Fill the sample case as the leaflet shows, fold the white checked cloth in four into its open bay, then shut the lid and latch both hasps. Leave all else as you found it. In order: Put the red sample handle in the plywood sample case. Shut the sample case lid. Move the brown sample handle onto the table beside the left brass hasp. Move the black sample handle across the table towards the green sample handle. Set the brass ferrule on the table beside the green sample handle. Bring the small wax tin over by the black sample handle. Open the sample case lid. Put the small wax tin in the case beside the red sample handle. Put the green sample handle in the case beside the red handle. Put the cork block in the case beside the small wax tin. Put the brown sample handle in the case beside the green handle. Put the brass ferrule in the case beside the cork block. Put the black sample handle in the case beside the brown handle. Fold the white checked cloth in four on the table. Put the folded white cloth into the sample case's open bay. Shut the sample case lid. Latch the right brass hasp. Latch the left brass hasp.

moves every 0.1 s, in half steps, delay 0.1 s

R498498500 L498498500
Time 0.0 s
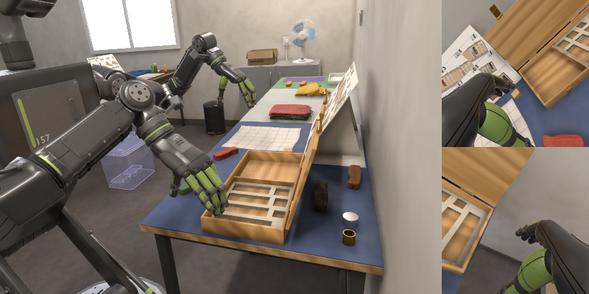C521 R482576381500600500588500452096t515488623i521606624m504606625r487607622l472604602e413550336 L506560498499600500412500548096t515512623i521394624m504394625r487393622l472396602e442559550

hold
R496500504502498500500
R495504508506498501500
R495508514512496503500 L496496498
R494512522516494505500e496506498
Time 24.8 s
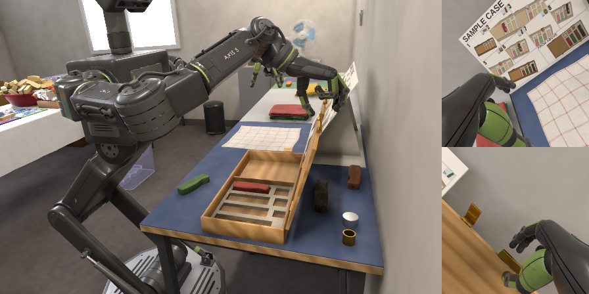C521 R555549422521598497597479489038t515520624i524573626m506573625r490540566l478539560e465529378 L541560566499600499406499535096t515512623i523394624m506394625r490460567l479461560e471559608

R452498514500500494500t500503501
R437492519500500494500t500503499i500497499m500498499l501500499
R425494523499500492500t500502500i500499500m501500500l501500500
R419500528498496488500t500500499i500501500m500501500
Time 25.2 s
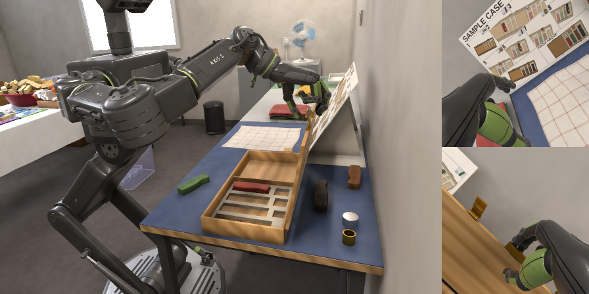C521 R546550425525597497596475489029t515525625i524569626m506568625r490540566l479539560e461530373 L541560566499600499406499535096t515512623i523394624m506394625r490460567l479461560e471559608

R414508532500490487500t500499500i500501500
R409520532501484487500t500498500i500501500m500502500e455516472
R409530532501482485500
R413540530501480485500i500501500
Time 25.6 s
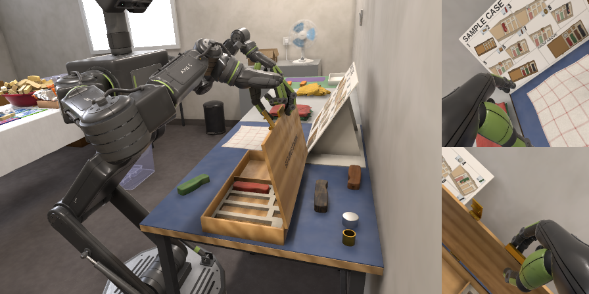C521 R529551432535594498593465496029t515525624i524569625m506569625r490540566l479539560e452533368 L541560566499600499406499535096t515512623i523394624m506394625r490460567l479461560e471559608

R419548530501480485500i500501500m500501500
R438546523502482489500i500501500
R468528512
R492508501499496498500
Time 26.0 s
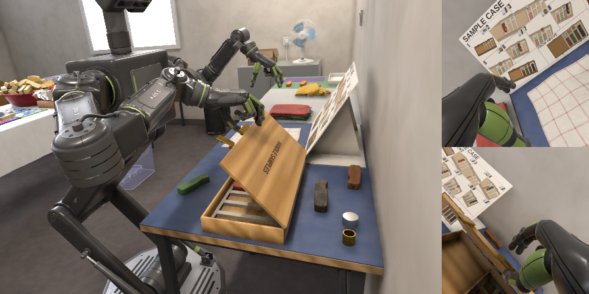C521 R513561438545589504589454508033t515522624i524570626m506571625r490540566l479539560e442542363 L541560566499600499406500535096t515512623i523394624m506394625r490460567l479461560e471559608

hold
Rt499501500
R499498498
hold
R499498498501494502500t499500500i500502500m500502500
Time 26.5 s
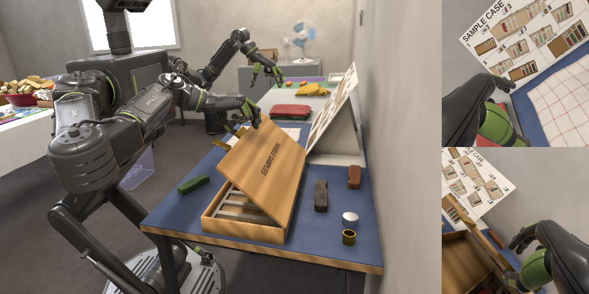C521 R512562439546589505588454510034t515522625i524570626m506571625r490540566l479539560e441543362 L541560566499600499406500535096t515512623i523394624m506394625r490460567l479461560e471559608

R500498500501482504500
R499498503501472502500t500497500i500503500m500503500
R497500503502466499500
R491504505501464497500t500496499i500504500m500504500
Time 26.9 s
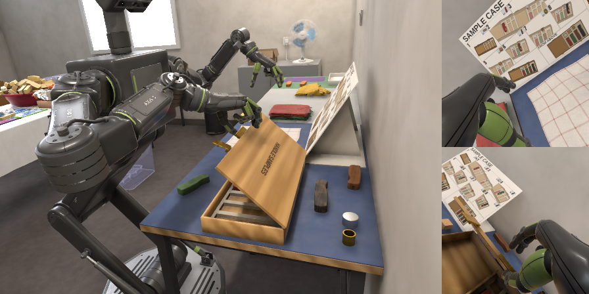C521 R512562439544589510587455520037t515520625i524573626m506573625r490540566l479539560e437542360 L541560566499600499406499535096t515512623i523394624m506394625r490460567l479461560e471559608

R488510507502462495500t499497499m500503500
R482516509504462494500t499496499i500503500m500503500
R478522510504464494500
R474528510506470493500
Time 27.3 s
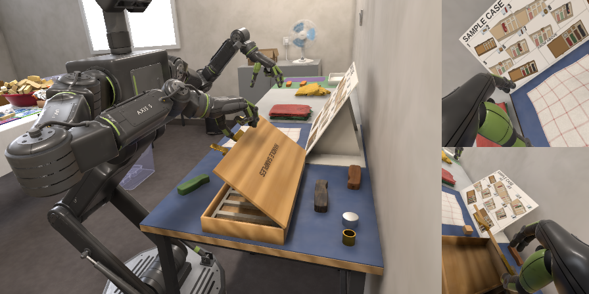C521 R509564442541588523577453542046t515515624i524576626m506577625r490540566l479539560e427541358 L541560566499600499406500535096t515512623i523394624m506394625r490460567l479461560e471559608

R469538509506476493500t500501501
R474534505505486496500
R486516503502494499500t499502501
R496502500500498500500t499503500
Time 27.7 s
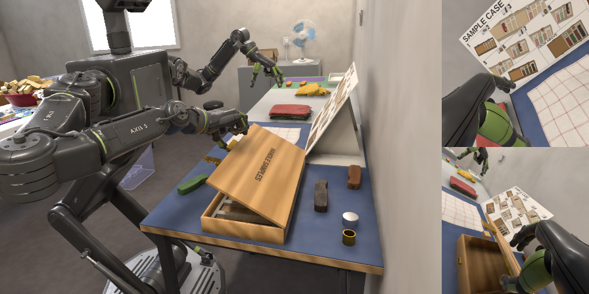C521 R504571444540585533566448554049t515514624i524577626m506577625r490540566l479539560e420542357 L541560566499600499406500535096t515512623i523394624m506394625r490460567l479461560e471559608

R500498500
Rt499503500
R498510501502500499500t499503500
R491532503503500497500
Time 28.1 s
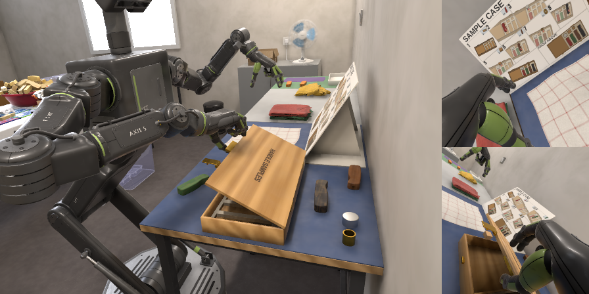C521 R503572445540585533566448554048t515515625i524577626m506577625r490540566l479539560e420542357 L541560566499600499406500535096t515512623i523394624m506394625r490460567l479461560e471559608

R484552504504500494500t499503499
R481564505504500494500
R482562504504500494500
R488554502505500496500t497502500
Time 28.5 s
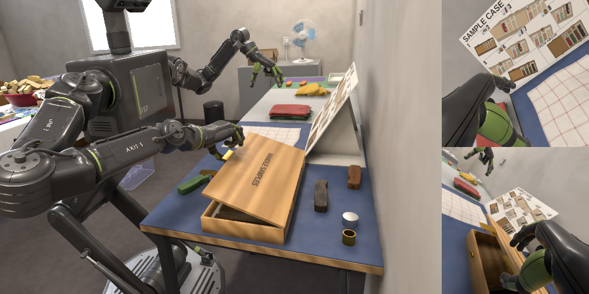C521 R500582446543583536564444553046t516516624i524577626m506577625r490540566l479539560e416551358 L541560566499600499406500535096t515512623i523394624m506394625r490460567l479461560e471559608

R494540500503500497500
R497528499503500497500
R499520498
R501514497
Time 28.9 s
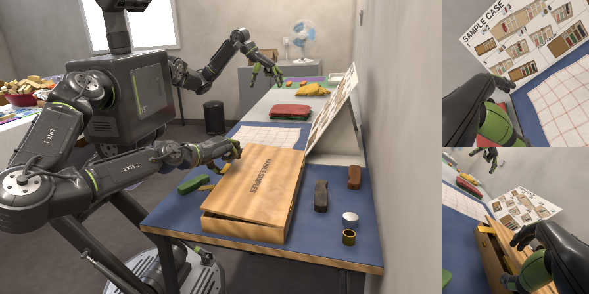C521 R498591447545581538563441551046t516516624i524577626m506577625r490540566l479539560e412558360 L541560566499600499406500535096t515512623i523394624m506394625r490460567l479461560e471559608

R501508497
R501504497
R503504497t497503500
R503504497499498498500t497503499
